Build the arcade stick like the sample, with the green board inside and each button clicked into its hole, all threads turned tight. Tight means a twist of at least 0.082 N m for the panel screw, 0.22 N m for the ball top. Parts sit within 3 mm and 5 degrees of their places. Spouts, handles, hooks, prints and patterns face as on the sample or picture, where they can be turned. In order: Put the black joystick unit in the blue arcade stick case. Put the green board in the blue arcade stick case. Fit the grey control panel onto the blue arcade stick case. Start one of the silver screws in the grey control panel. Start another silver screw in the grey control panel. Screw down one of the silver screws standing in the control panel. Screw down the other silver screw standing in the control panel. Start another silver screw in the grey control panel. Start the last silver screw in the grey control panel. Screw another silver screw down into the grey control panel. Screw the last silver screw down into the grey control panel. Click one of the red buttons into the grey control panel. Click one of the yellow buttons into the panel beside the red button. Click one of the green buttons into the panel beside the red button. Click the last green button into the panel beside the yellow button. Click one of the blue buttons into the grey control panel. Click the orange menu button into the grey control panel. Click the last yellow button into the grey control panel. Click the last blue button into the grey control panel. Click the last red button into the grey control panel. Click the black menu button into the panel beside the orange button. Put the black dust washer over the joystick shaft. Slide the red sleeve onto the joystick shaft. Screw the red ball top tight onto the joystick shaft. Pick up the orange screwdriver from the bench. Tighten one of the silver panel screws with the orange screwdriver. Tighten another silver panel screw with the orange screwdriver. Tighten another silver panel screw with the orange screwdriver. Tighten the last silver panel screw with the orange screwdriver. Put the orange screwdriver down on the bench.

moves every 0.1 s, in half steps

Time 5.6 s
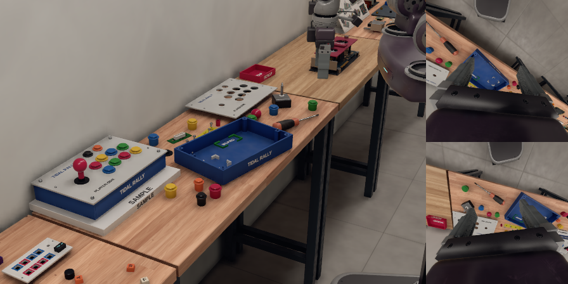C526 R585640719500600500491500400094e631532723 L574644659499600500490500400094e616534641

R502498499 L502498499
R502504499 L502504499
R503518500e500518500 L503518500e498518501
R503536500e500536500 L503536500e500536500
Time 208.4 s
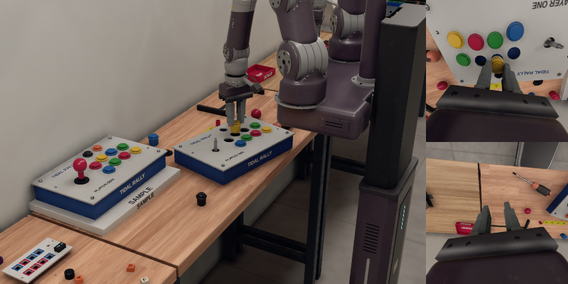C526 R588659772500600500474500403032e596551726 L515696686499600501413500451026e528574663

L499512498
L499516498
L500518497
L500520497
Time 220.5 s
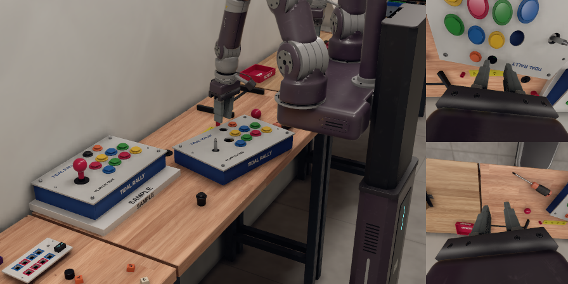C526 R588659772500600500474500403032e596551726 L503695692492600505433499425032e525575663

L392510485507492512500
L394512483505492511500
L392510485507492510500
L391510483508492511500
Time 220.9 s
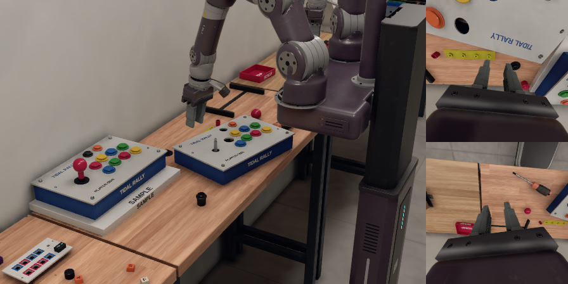C526 R588659772500600500474500403032e596551726 L480698689485598509438498422032e513580659

L391510483508492511500
L391510483508492511500
L391510483507492510500
L392510485507492510500
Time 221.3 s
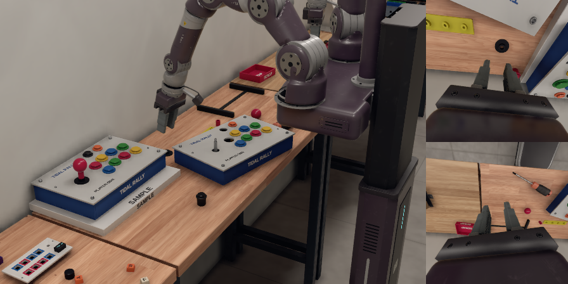C526 R588659772500600500474500403032e597551726 L458700686479597513443499418032e502586655

L392510485508492511500
L394514483508492511500
L401518483508492511500
L422524488507492510500
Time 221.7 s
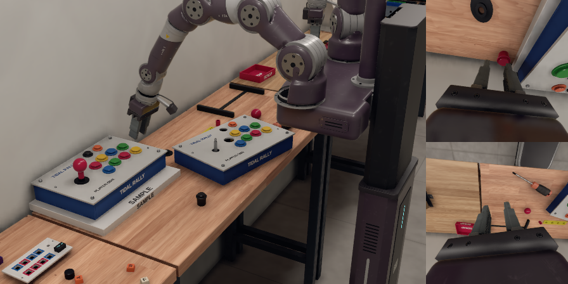C526 R588659772500600500474500403032e597551726 L436704683471594517447500415032e493595651

L447524492506494508500
L474516494
hold
hold
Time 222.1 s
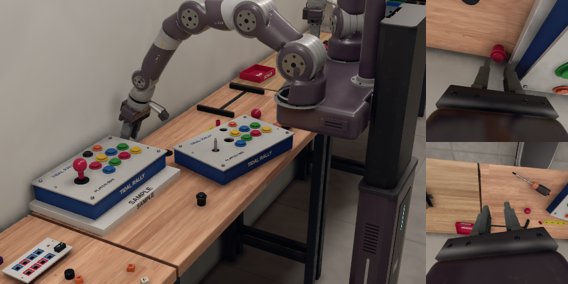C526 R588659772500600500474500403032e597551726 L431707682469593518449500414032e490600649

hold
hold
hold
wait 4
L502504499
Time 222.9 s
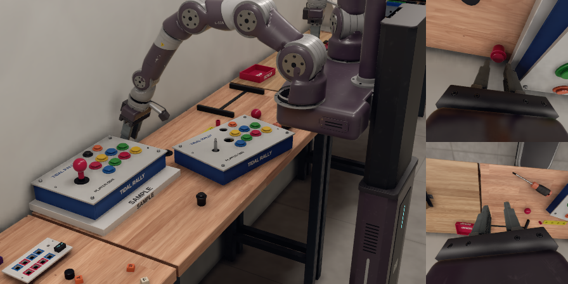C526 R588659772500600500474500403032e597551726 L431707682469593518449500414032e490600650

L500512500
L500518500
L502518499
L502514499
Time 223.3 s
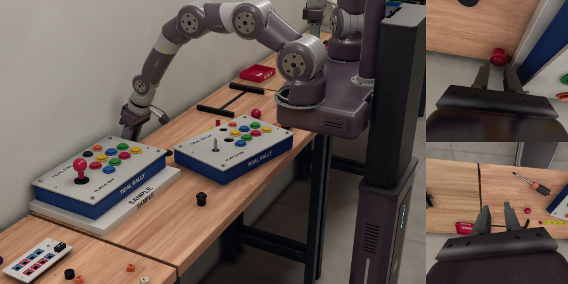C526 R588659772500600500474500403032e597551726 L431711682469593518449500414032e489603650

L500510497
L500502497
hold
hold
hold
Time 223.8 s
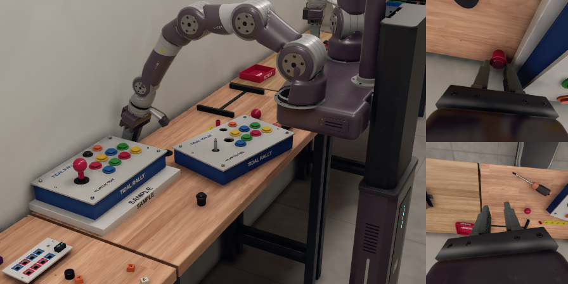C526 R588659772500600500474500403032e597551726 L431711682469593518449500414032e489604650

L502500499501500502468
hold
hold
hold
L502490499
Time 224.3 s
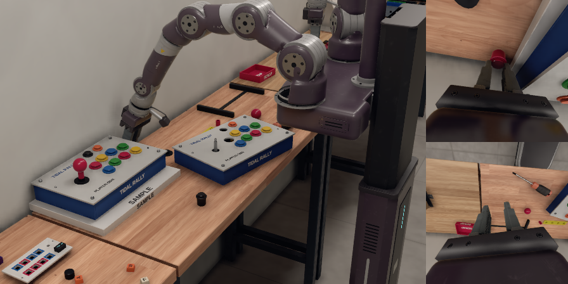C526 R588659772500600500474500403032e597551726 L431711682468593519449500414026e489604650

L504472499499504498500
L520454510499510498500
L548442525499516498500
L574444540499520498500
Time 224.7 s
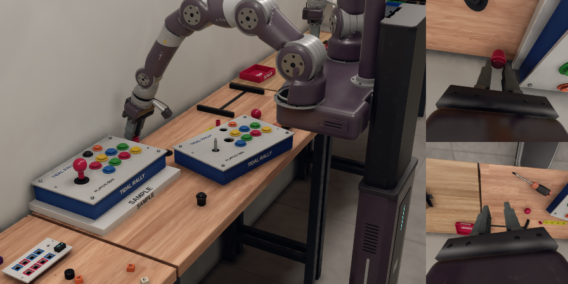C526 R588659772500600500474500403032e597551726 L436703685470593520444500417026e492596651

L591454553499522498500
L598464557499522498500
L601470557499522498500
L601472557499522496500
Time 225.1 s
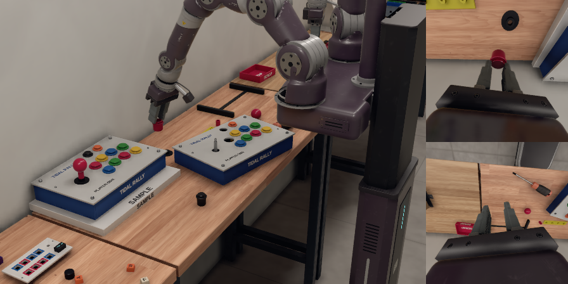C526 R588659772500600500474500403032e597551726 L455695697473593523432499427026e503585656

L601472557500520497500
L601472557500522497500
L602474559500522497500
L591476553500520497500
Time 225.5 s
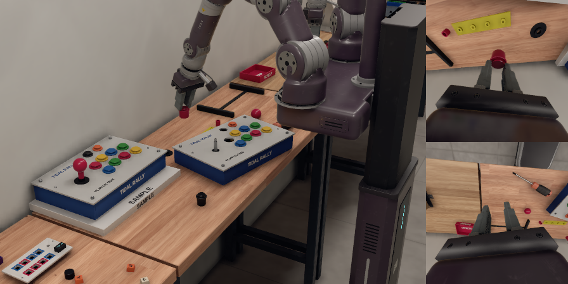C526 R588659772500600500474500403032e596551726 L476690709478594527421500438026e514579662

L573480543500518500500
L549488526500514500500
L523494511
hold
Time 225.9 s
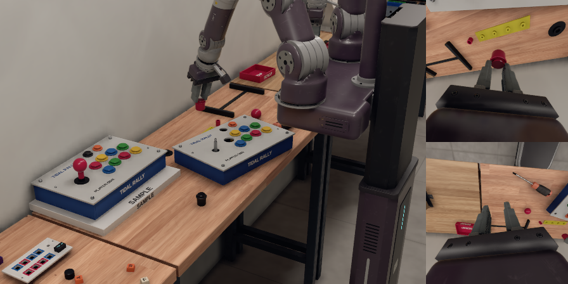C526 R588659772500600500474500403032e596551726 L487687716481594529416499446026e520577665

L500498497
hold
hold
B500501500
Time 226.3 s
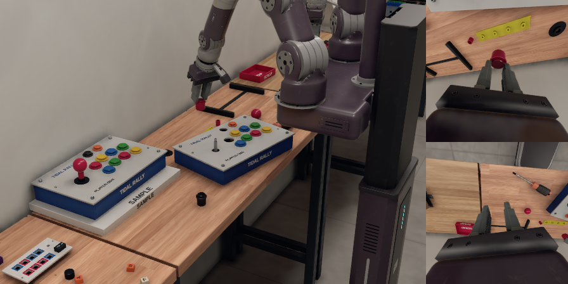C526 R588659772500600500474500403032e596551726 L487687716481594529416500446026e520577665

B498507500
B495518500
L500498493502500499500 B491531500
B487543499
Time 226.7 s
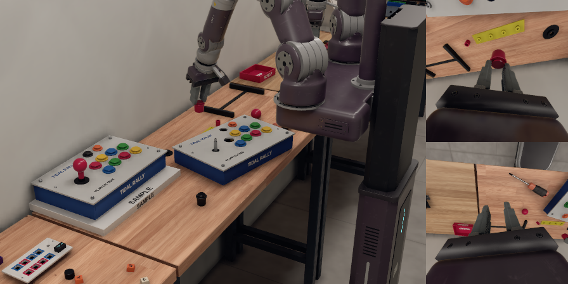C526 R587659767500600500474500403032e595551718 L485687710481594528416499446026e519576657

B484552499
B483558499
B482561500
B482561500
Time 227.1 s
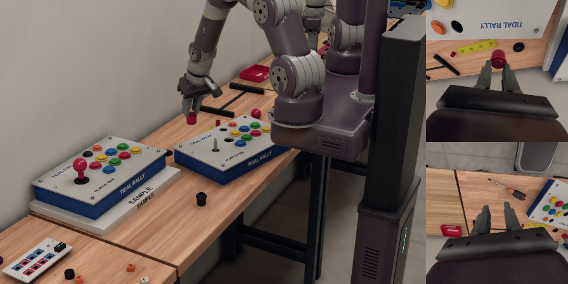C526 R581658741500600500474500403032e589551695 L479687684482594529416500446026e513577634

B483558499
B485551499
B488542499
B491531500
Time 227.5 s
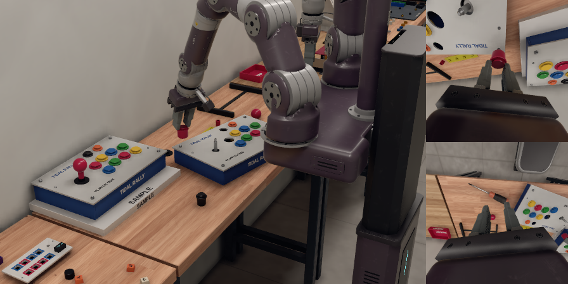C526 R575658718500600501474501403032e584551673 L474687662482594530415500447026e507577612

B494519500
hold
hold
hold
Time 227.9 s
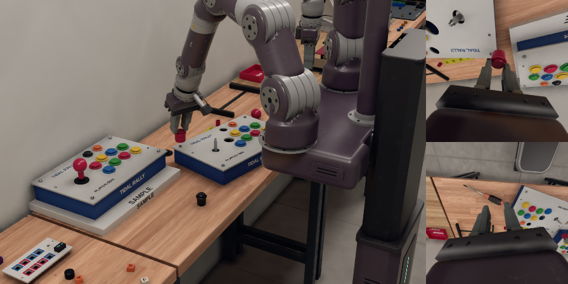C526 R575659714500600501474500403032e583552668 L473687658482594529415500447026e506577607

hold
hold
hold
hold
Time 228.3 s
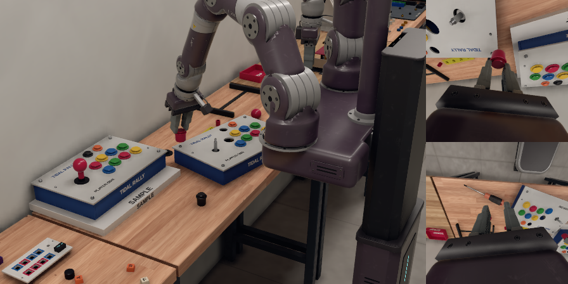C526 R575659714500600500474500403032e583551668 L473687658482594529415500447026e506577607

hold
hold
hold
L519500506500508500500
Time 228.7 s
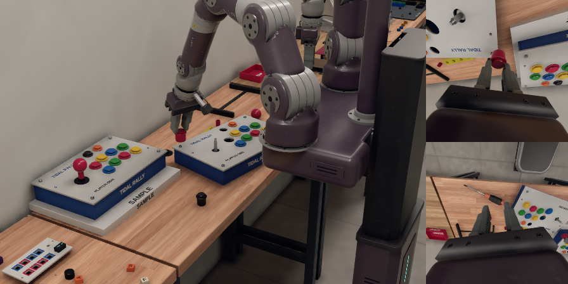C526 R575659715500600500474500403032e583551668 L473687658482594529415500447026e506577607

L540502518500514500500
L565504532503518500500
L582506542503518500500
L590506546502518499500
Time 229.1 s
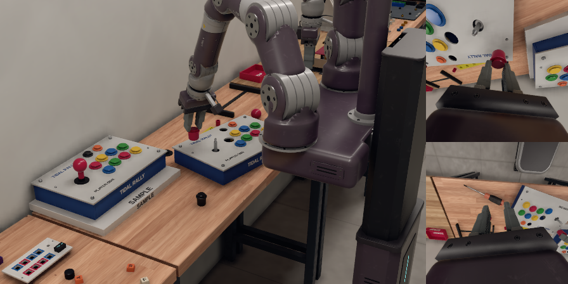C526 R575659714500600500474500403032e583551668 L485688665485594532410500457026e512577611

L593508549500518500500
L591512547503518500500
L586514544503518500500
L571518533503516500500
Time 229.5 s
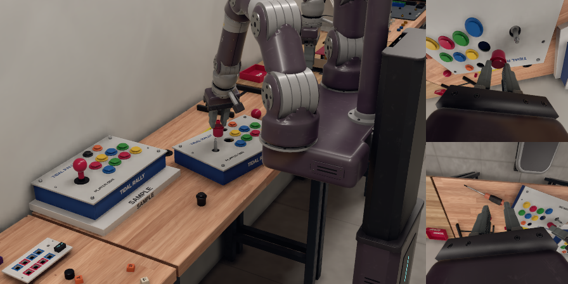C526 R575659714500600500474500403032e583551668 L503691675489593534405500469026e521580617

L548522522503514500500
L524514510502508499500
L508504501
hold
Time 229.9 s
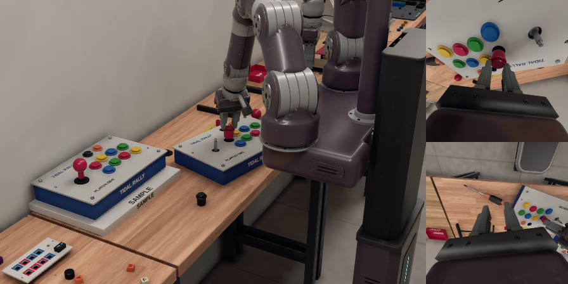C526 R575659714500600500474500403032e583551668 L510694678491593535403500475026e524583620

hold
hold
L502504499
L502512499
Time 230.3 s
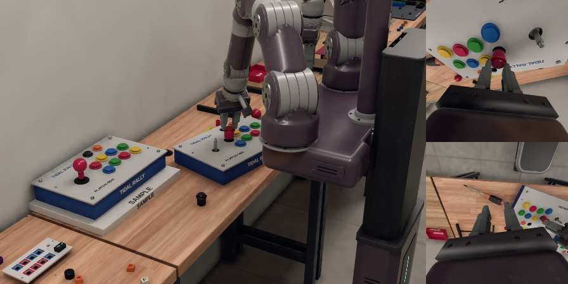C526 R575659714500600500474500403032e583551668 L510695678491593535403500475026e524583620

L500516497
L500516497
L500520497
L500522497
